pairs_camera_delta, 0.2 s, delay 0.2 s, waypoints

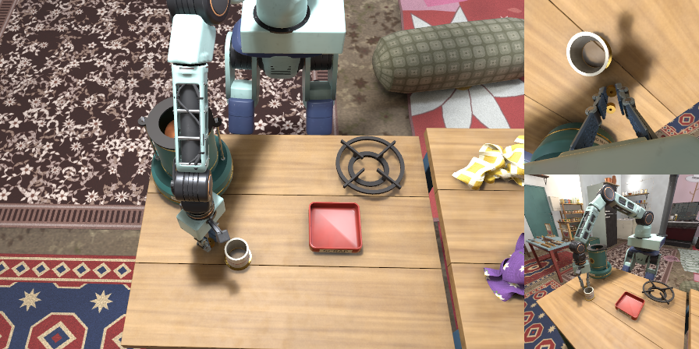R -131 164 1191, 2 51 86, -58 71 -41, 20. Base. Camera 1134, -3 -52 -86

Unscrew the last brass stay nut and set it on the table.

position x=+0 y=+5 z=+8 rotation rx=-0.3 ry=-0.1 rz=-0.8 grip=-20 | base forward=+0 left=+0 turn_left=+0.0
